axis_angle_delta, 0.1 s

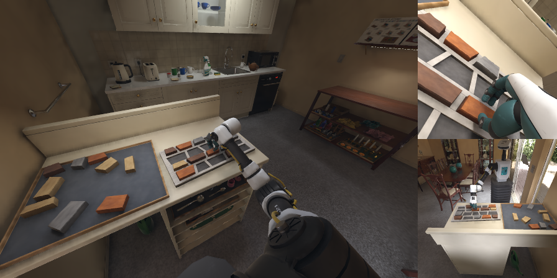R 531 -455 933, 0 0 -100, 99 -10 0, 21, tips 16 33 122, 23 69 125, 6 69 124, -10 41 63, -21 40 57. Base. Head -38 36. Camera 78 -59 1463, 62 -49 -61, -61 -79 2

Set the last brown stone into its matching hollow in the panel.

position: -0.4 -1.3 2.2; rotation: -0.25 0.07 0.97 4.1; gripper: 3.9; thumb: -0.1 -1.7 0.3; index: 0.1 1.3 0.2; middle: 0.0 1.3 0.2; ring: 0.0 0.0 0.2; little: 0.0 0.0 0.1
base: 0.0 0.0 0.0
head: 0.1 0.0
